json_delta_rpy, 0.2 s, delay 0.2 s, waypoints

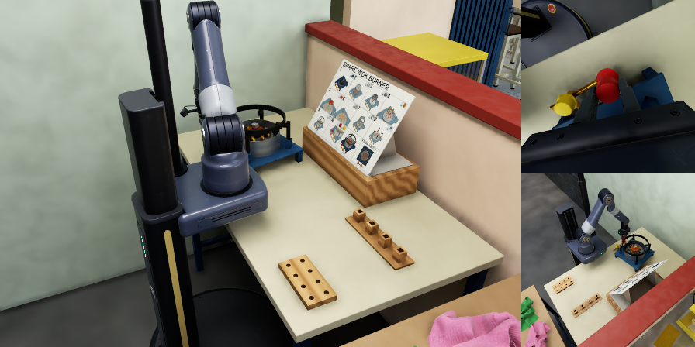R 157 387 101, 0 -1 -100, 16 99 -1, 34. Base. Camera -406 -1148 965, 39 76 -53, 88 -47 -2

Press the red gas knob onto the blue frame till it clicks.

{"arm": {"position": {"x": -0.3, "y": 0.2, "z": -7.2}, "rotation": {"roll": 0.1, "pitch": 0.0, "yaw": 0.0}, "grip": 0.00}, "base": {"forward": 0.2, "left": 0.3, "turn_left": 0.0}}
